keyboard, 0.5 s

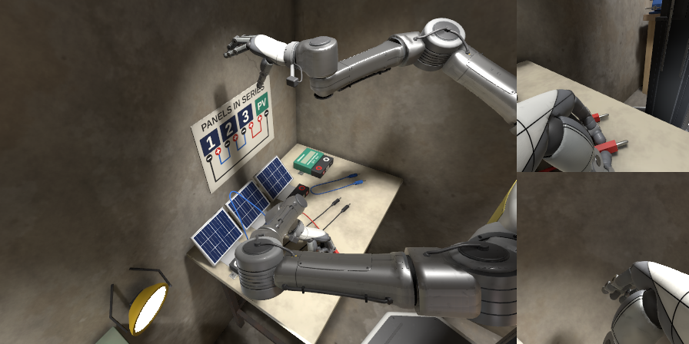R -73 321 807, -60 66 45, -61 -74 28, 104, tips 9 -10 133, 25 112 135, 7 113 135, -11 113 131. L 135 913 539, 17 88 -44, -93 0 -36, 1, tips 18 -38 121, 19 -63 122, 7 -47 77, -11 -44 68. Base. Camera 915, -7 66 75, 99 10 0

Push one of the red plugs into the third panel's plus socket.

L> a1 r44 w9 i6 j3 x1 thumb -1 6 4 index -2 -6 5 middle 0 0 -6 ring 0 -1 -6
